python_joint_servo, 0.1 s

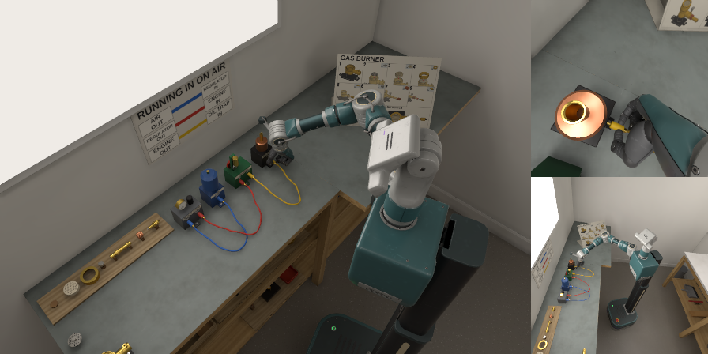R joints 78 61 -102 84 -109 71 -33, 554 -385 24, 32 33 -89, -34 -84 -43, 1, tips 17 34 106, 19 56 107, 7 46 62, -10 43 56, -22 42 51. Torso joints 762. Base. Camera 74 571 1227, 30 -56 -77, -89 -45 -3
arm.servo_j([1.355, 1.072, -1.779, 1.474, -1.904, 1.231, -0.570])
arm.gripper.move(0.001)
arm.move_thumb(0.017, 0.034, 0.106)
arm.move_index(0.019, 0.056, 0.107)
arm.move_middle(0.007, 0.046, 0.062)
arm.move_ring(-0.010, 0.043, 0.056)
arm.move_little(-0.022, 0.042, 0.051)
torso.move(0.762)
base.move(0.000, 0.000, 0.000)

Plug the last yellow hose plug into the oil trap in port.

arm.servo_j([1.357, 1.068, -1.777, 1.468, -1.903, 1.233, -0.573])
arm.gripper.move(0.000)
arm.move_thumb(0.019, 0.045, 0.100)
arm.move_index(0.021, 0.045, 0.101)
arm.move_little(-0.021, 0.041, 0.051)
